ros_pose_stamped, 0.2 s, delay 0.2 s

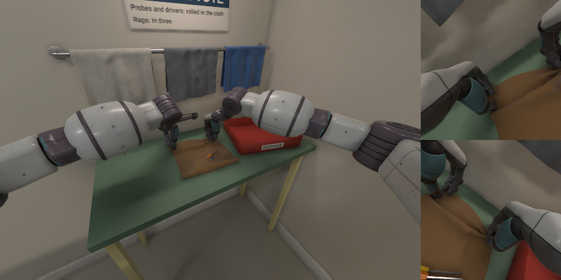R 902 -231 20, 2 1 -100, 95 30 2, 0, tips 22 50 152, 30 69 154, 6 68 153. L 896 -34 20, 3 0 -100, -99 -14 -3, 12, tips 22 -42 152, 30 -74 154, 6 -76 154. Base. Head -17 33. Camera 266 -26 438, 80 -25 -54, -29 -96 0
right_pose: {position: {x: 0.9024, y: -0.2313, z: 0.0198}, orientation: {x: 0.593, y: 0.805, z: 0.010, w: 0.006}}
right_gripper: {position: 0.0000}
right_thumb: {thumb_x: 0.0220, thumb_y: 0.0499, thumb_z: 0.1517}
right_index: {index_x: 0.0296, index_y: 0.0687, index_z: 0.1538}
right_middle: {middle_x: 0.0056, middle_y: 0.0680, middle_z: 0.1527}
left_pose: {position: {x: 0.8959, y: -0.0340, z: 0.0205}, orientation: {x: -0.756, y: 0.654, z: -0.014, w: 0.011}}
left_gripper: {position: 0.0125}
left_thumb: {thumb_x: 0.0219, thumb_y: -0.0422, thumb_z: 0.1523}
left_index: {index_x: 0.0297, index_y: -0.0738, index_z: 0.1541}
left_middle: {middle_x: 0.0062, middle_y: -0.0764, middle_z: 0.1541}
base: {forward: 0.0000, left: 0.0000, turn_left: 0.000}
head: {pan: -0.297, tilt: 0.576}

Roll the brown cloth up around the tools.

right_pose: {position: {x: 0.9029, y: -0.2315, z: 0.0175}, orientation: {x: 0.593, y: 0.805, z: 0.009, w: 0.005}}
right_gripper: {position: 0.0001}
right_thumb: {thumb_x: 0.0233, thumb_y: 0.0586, thumb_z: 0.1487}
right_index: {index_x: 0.0299, index_y: 0.0624, index_z: 0.1512}
right_middle: {middle_x: 0.0058, middle_y: 0.0674, middle_z: 0.1525}
left_pose: {position: {x: 0.8955, y: -0.0351, z: 0.0328}, orientation: {x: -0.756, y: 0.654, z: -0.013, w: 0.011}}
left_gripper: {position: 0.0255}
left_thumb: {thumb_x: 0.0218, thumb_y: -0.0354, thumb_z: 0.1532}
left_index: {index_x: 0.0297, index_y: -0.0804, index_z: 0.1546}
left_middle: {middle_x: 0.0062, middle_y: -0.0809, middle_z: 0.1547}
base: {forward: 0.0000, left: -0.0002, turn_left: 0.000}
